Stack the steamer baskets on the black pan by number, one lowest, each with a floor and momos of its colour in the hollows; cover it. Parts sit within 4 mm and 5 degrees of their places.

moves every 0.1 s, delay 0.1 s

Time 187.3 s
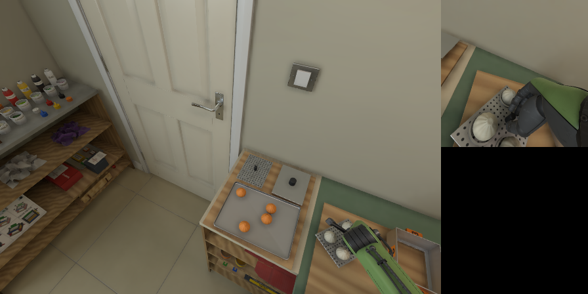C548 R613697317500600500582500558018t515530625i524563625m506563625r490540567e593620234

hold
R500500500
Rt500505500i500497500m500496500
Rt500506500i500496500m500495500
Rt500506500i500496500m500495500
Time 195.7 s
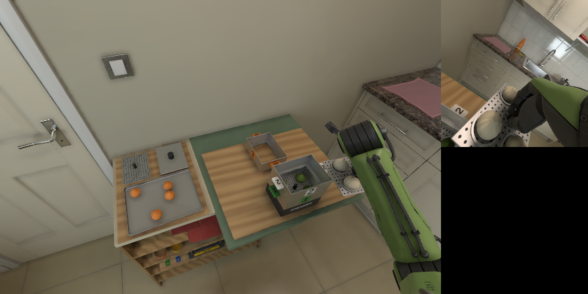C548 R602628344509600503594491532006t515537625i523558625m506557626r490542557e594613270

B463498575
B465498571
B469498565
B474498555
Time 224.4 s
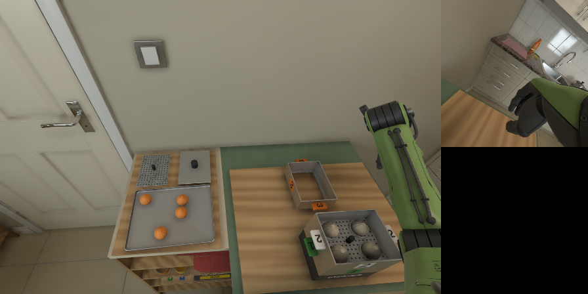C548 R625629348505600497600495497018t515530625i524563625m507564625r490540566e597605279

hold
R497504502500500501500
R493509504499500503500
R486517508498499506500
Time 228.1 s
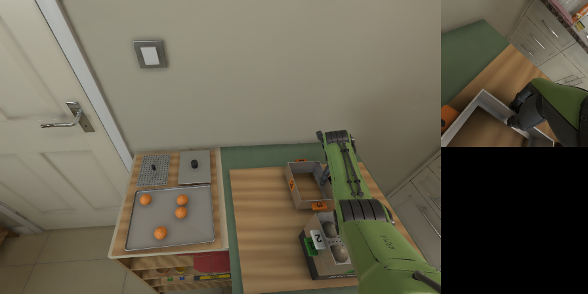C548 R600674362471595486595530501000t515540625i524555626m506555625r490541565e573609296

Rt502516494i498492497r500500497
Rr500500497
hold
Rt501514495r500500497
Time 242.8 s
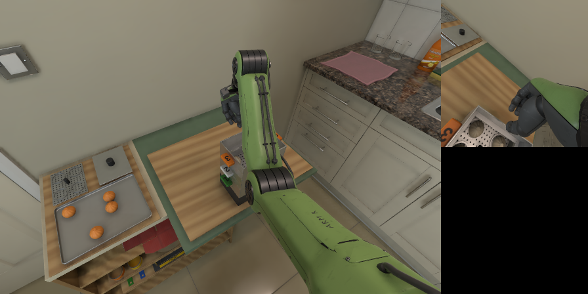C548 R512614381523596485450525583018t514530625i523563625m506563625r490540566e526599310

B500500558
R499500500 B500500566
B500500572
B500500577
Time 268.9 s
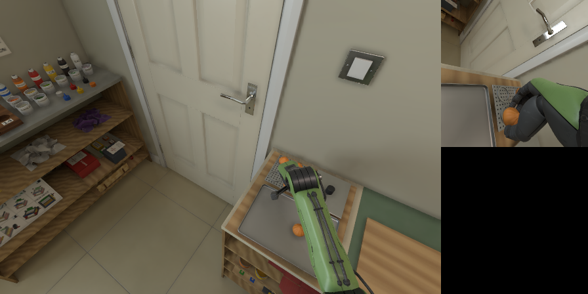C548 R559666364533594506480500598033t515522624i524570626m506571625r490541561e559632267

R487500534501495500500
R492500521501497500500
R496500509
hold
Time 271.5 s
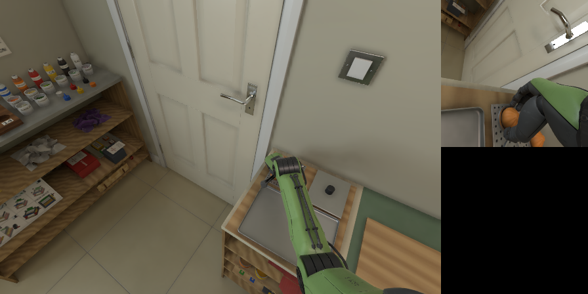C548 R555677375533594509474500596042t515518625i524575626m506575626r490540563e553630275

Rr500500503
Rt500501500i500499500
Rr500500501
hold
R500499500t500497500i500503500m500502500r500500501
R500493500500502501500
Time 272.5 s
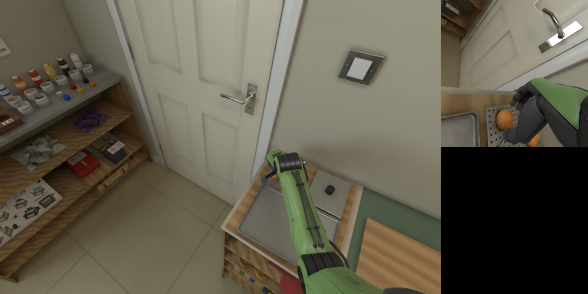C548 R555669374529596507482499598046t514516625i524578626m506578626r490540566e554629275

R503484489500508504500
R506489476500510506500
R508492465499514507500
R510497457499516508500
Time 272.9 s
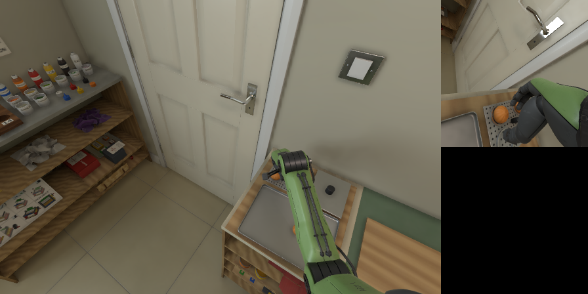C548 R557665365522598503496498600046t514516625i524578626m506578626r490540566e558631268

R510499454500517509500
R510501452500518509500
R510501452501518509500
R511502452501518509500
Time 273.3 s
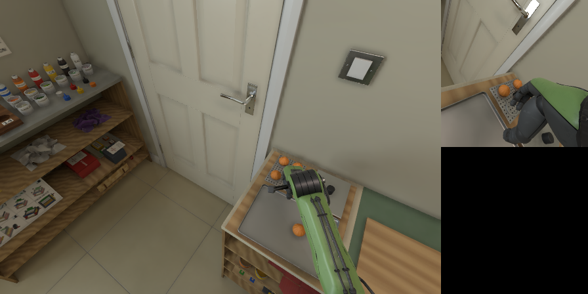C548 R561665343508600500524498597046t514516625i524578626m506578626r490540566e567633251

R511502451502517509500
R510502451502516508500
R509501454502515508500
R507501465501511506500
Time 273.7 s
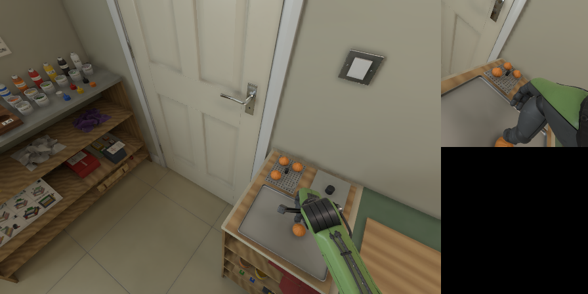C548 R565666325498600502544499590046t514516625i524578626m506578626r490540566e579629232

R504501478501507504500
R501501490
hold
hold
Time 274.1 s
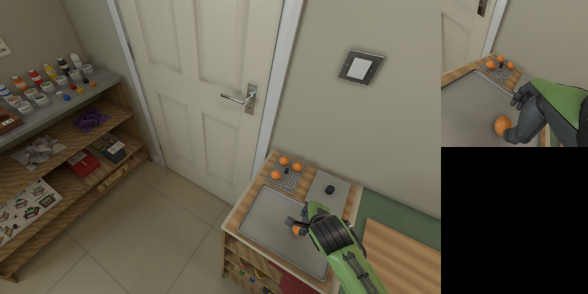C548 R566666319494600504549500587046t514516625i524578626m506578626r490540566e583625226

hold
hold
R500507500500499500500
R500514500500497500500
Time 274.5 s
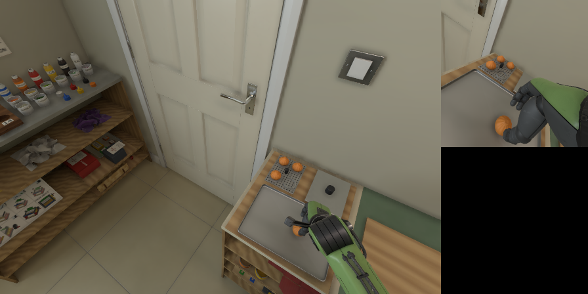C548 R566667319494600504549500587046t514516625i524578626m506578626r490540566e583626226

R500521500500496500500
R500523500500496500500
R500521500500496500500
R500516500500497500500
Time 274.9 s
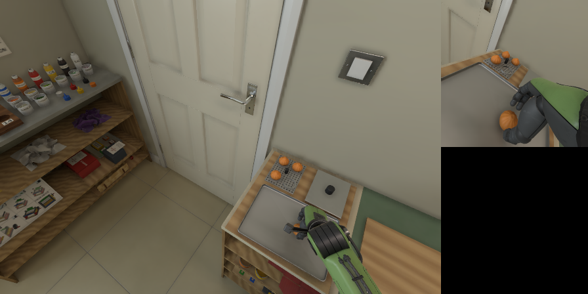C548 R566677319494600503543500590046t514516625i524578626m506578626r490540566e581627224

R500509500
hold
hold
Rt501506500i500494500m500495500
Ri500493500m500494500
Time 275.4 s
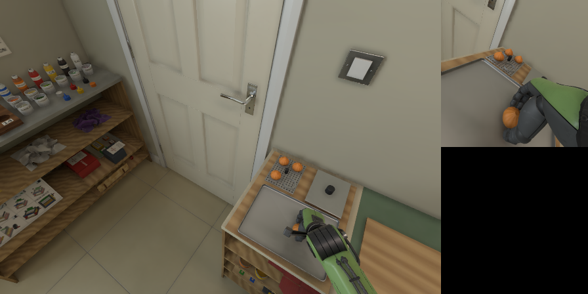C548 R566678319493600503542500591046t514516625i524577626m506577626r490540566e580627224

Rt500506500i499493500m500494500
Rt500501500i499498500m500494500
Rt500504499i499497499m500498499
Rt500506499i500496499r500500497
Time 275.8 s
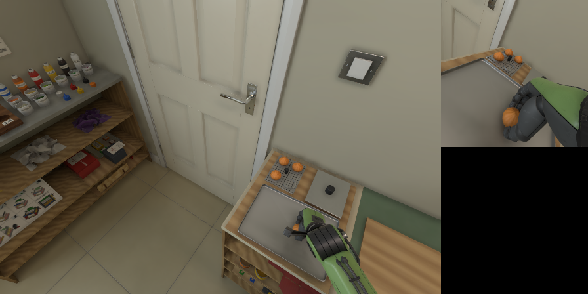C548 R566678319493600503542500591037t515519625i524572626m506571626r490540566e580627224

Ri500497499
Rr500500497
Rt501505499r500500497
hold
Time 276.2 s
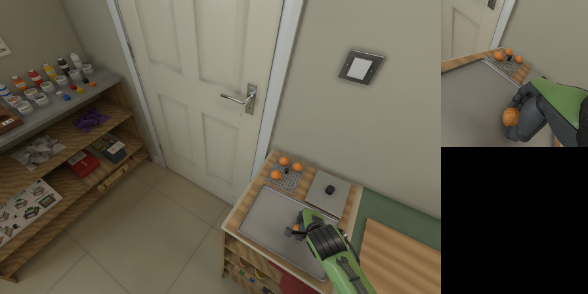C548 R566678319493600503542500591035t515521624i524571625m506572625r490540562e580627224

hold
R499493500500500499500
R499485501
R500478503501501499500
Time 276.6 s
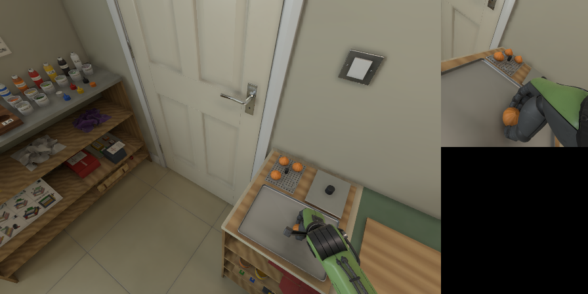C548 R566675319494600503542500591034t515522624i524571625m506572625r490540561e581627224

R500476506501502498500
R501480519501504499500
R501486534501505500500
R502493547500506501500
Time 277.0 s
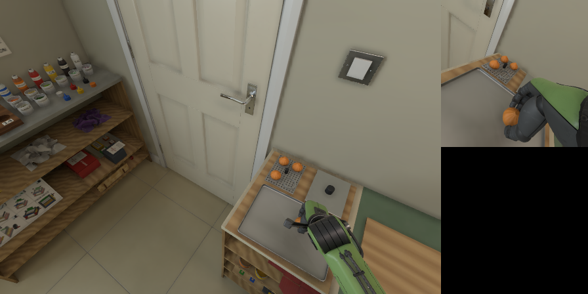C548 R566667327496600505547498588034t515522624i524571625m506572625r490540561e580628233

R503497554499505501500
R504499557499504501500
R504499556
R504500553
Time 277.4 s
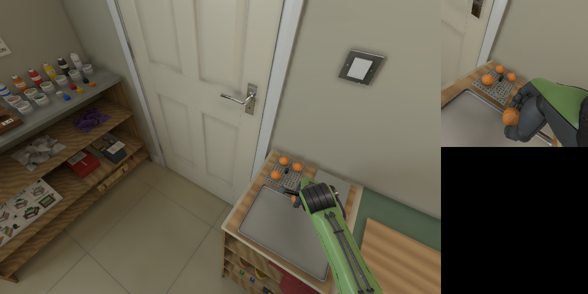C548 R567667347495600504552500585034t515522624i524571625m506572625r490540561e571631255

R504500548
R503500535
R503499522500500500500
R502499510
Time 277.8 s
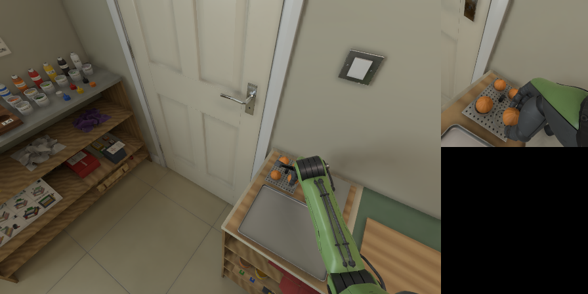C548 R568667365494600503552500586034t515522624i524571625m506572625r490540561e567629269

hold
R500500499501500500500
hold
hold
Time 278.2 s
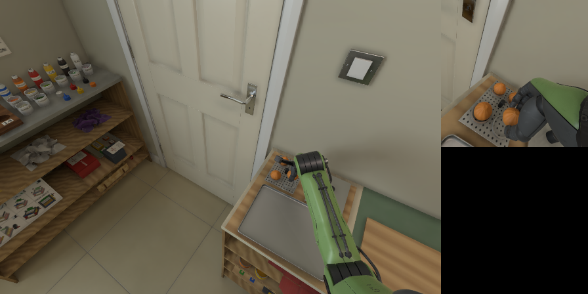C548 R569667366494600503552500586034t515522624i524571625m506572625r490540561e567629270

R500506500500499500500
R500514500500498500500
R500519500500498500500t499503500m500498500r500501500
R500519501500498500500
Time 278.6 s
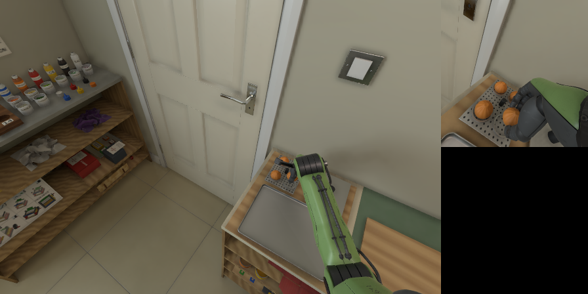C548 R569670366494600503550500586034t515522624i524571625m506572625r490540561e566629269

R500517500500498500500
R500514500500498500500i500498500
R500509499t500501500i500499500m500499500
Rt500499500i500501500m500501500
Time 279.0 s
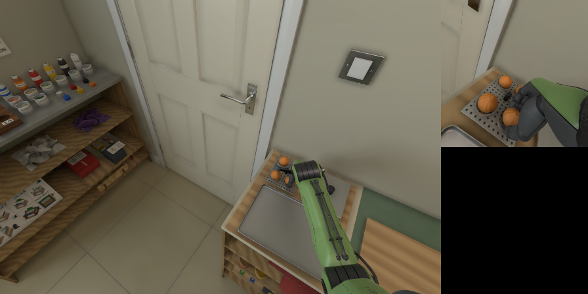C548 R569677366494600503548500588034t514522624i524570625m506571625r490541561e565630269

Rt500498500i500503500m500503500
R500500500t500497500i500504500m500504500
hold
Rt501499500i500502500r500499501
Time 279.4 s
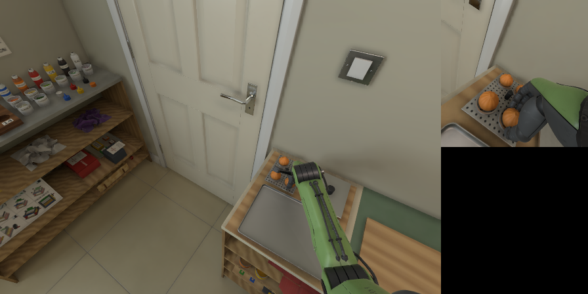C548 R569678366494600503548500588040t514519625i524574625m506574625r490541561e565630269

Rr500499503
Rr500499504
hold
Rr500500502
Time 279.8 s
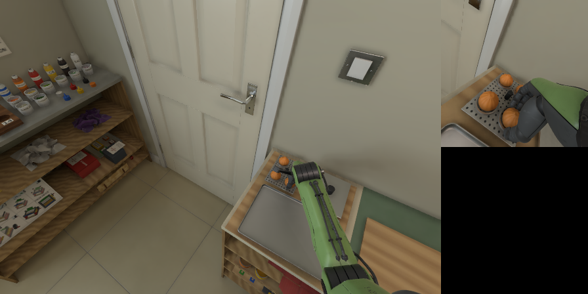C548 R569678366494600503548500588041t515518625i524575625m506575625r490540565e565630269

hold
hold
R500495500
R500488500500501500500
R500479500500502500500
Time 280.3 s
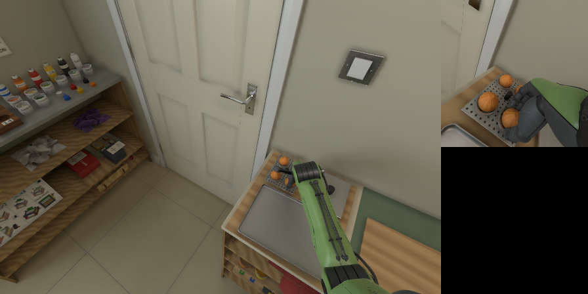C548 R569675366494600503548500588041t515518625i524575625m506575625r490540566e565629269

R500474500500503500500
R500477500
R499484500500502500500
R499492500
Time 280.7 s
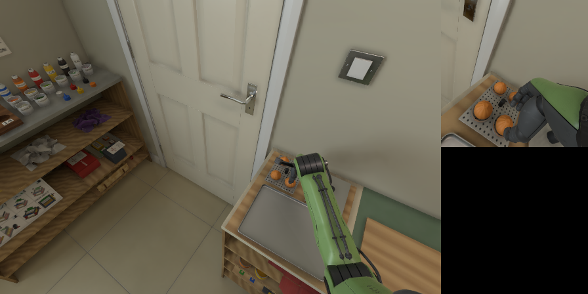C548 R569666366494600504551500586041t515518625i524575625m506575625r490540566e567629270

hold
hold
R499501506499498499500t500505500i500496500m500495500
R499501514499495498500t500512500i500488500m500488500
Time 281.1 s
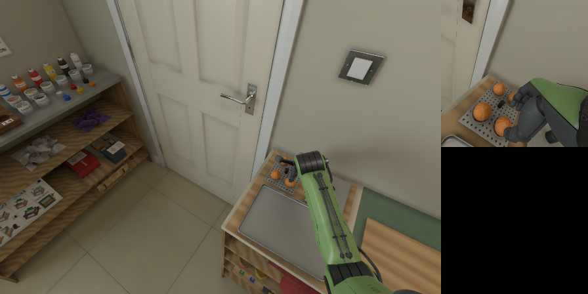C548 R569666367494600503551500586039t515520625i524574625m506574625r490540566e566628271

R498502524499491496500t500505499i500497499m500498499r500500499
R498504530499489495500t500502500i500498500m500498500r500500501
R498505526499491496500t500500499i500499500m500499500r500500501
R499505516499494497500t500504500i500496500m500495500r500500499
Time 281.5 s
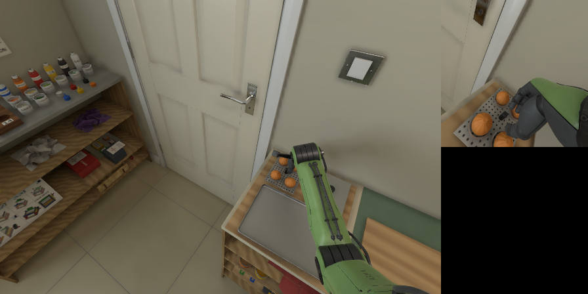C548 R568667378500600501539499592027t515526624i524568625m506568625r490540566e562625281

R500504506499497498500t500502500m500497500r499500500
R500501501t500503500i500497500m500497500
R500500500500500500500r500501500
Rt500502500r501500500
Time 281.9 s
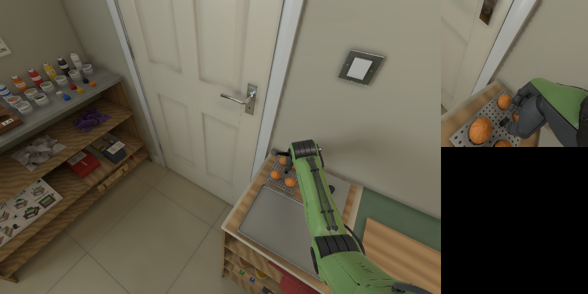C548 R568668379501600500536500593019t515530624i524564625m506564625r490541566e561624283

R500501500t500502500i500499500m500498500
R500505500t500501500m500499500
R500511500m500501500
R500517500500500501500m500501500
R500519500
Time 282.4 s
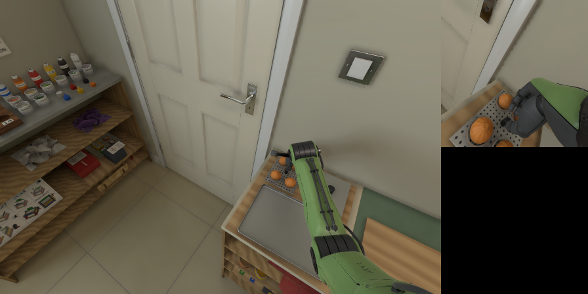C548 R568671379501600500536500593017t515531624i524563625m506563625r491540566e561624283

R500517500t500499500
R500513500
R500507500
R500503500500500500500
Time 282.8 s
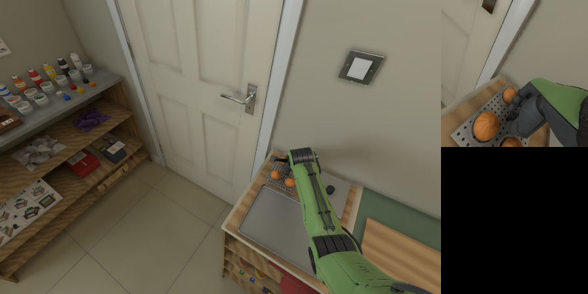C548 R568678379500600499536501593018t515530624i524563625m506563625r491540566e560624283

hold
Rt500503500i500496500m500496500
Rt500504500i500495500m500495500
Ri500495500m500495500
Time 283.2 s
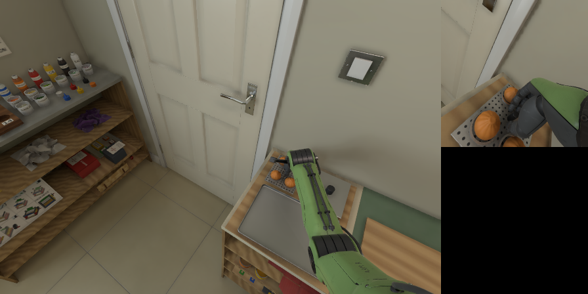C548 R568678379500600500536500593014t515531624i524561625m506561625r491540566e560624283

Rt500504500i500495500m500495500
Ri500495500m500495500
Rt500499500i500499500m500497500
Rt500504499i499498499m500498499r500500499
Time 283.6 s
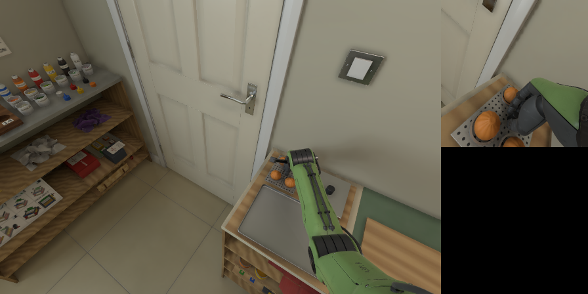C548 R568678379500600500536500593007t515534625i524556626m506556626r491540566e560624283

Rr499500497
Rt500506499i499497500m500498499
Rr500500497
Ri500497499r500501498
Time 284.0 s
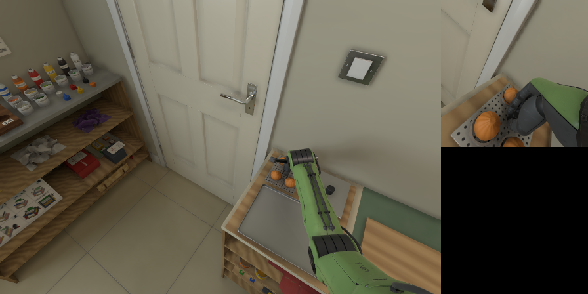C548 R568678379500600500536500593007t515534624i524556626m507556626r490540563e560624283

Rr500501498
hold
Rt501506498m500497498
R500499500t501507498i499497499m499496498r500500499
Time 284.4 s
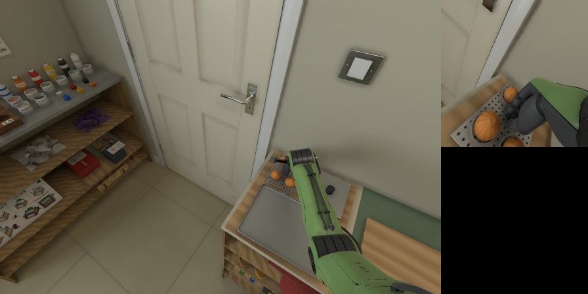C548 R568678379500600500536501593006t515534624i524556626m507556625r490541561e560624283

R500498500t501508498r500501498
R500494500i499496499r500501498
R499489500501500500500r500501498
R499480500501501500500
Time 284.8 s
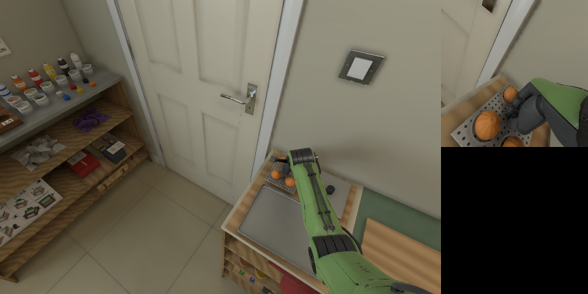C548 R568676379500600500536500593005t515535624i525556626m506556625r490542559e561624282

R499472499
R495465500
R489461500501499500500
R482456501501497500500
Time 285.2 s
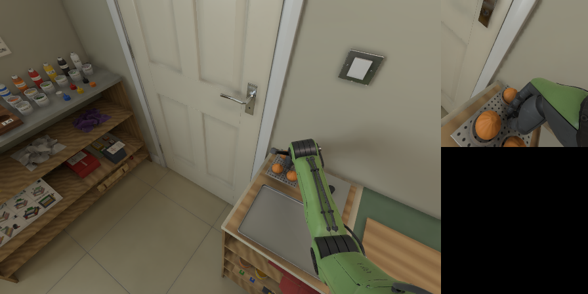C548 R566663379500600501537499593005t515535624i525556626m506556625r490543558e561624283

R476452500501494499500
R471450501501493499500
R470451500501492500500
R470451501501492500500
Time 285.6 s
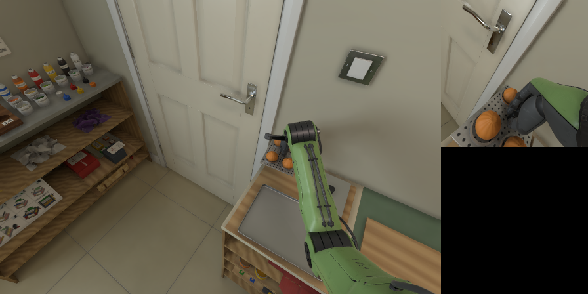C548 R555643380501600503528497596005t515535624i525556626m506556625r490543558e557623287

R470452501501491500500
R471452501501491500500i498495498r500500499
R472456500501491500500
R476462500501492500500
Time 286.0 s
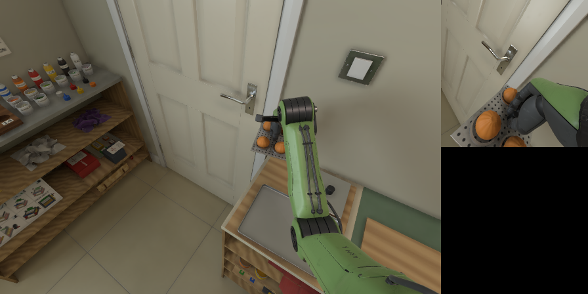C548 R544624380501600505516495599005t515535624i524556626m506556625r490543557e550618294

R481470500500494500500
R487479500500496500500
R492488500500497500500
R496494500
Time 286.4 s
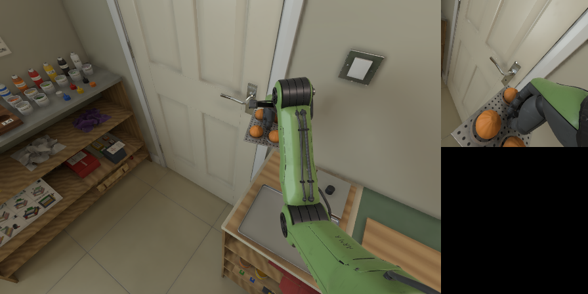C548 R538614380501600505509495599005t515535624i524556626m506556625r490543557e546615299

hold
hold
hold
B500500498
Rt500507498m501498499 B500500494
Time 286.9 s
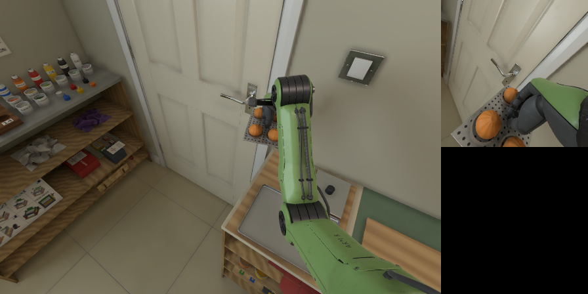C548 R538614380501600505508495600005t515535624i524556626m506556625r490543557e545614299

B501500488
B501500481
B502500473
R501499499 B502500466
